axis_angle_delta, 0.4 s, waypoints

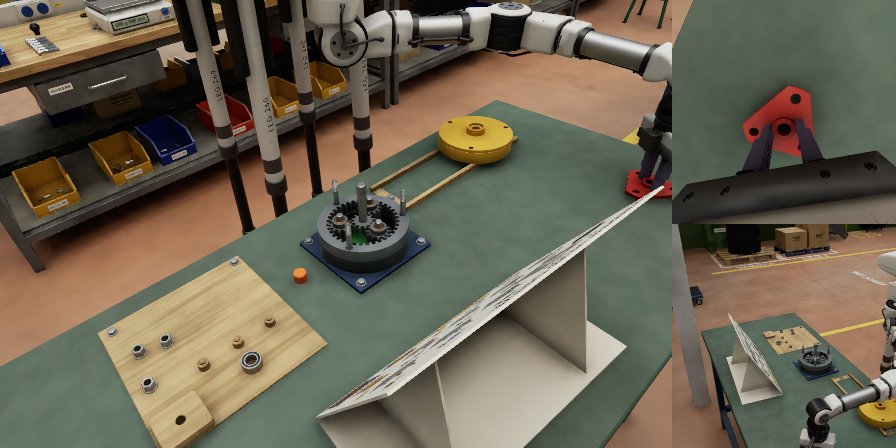R 824 314 21, 1 1 -100, 80 -60 0, 32. Base. Camera 1042 -650 591, -63 46 -63, 64 76 -8

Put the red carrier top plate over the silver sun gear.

position: -2.7 -5.2 5.5; rotation: 0.00 -0.05 -1.00 2.0; gripper: 1.8
base: 0.0 0.0 0.0
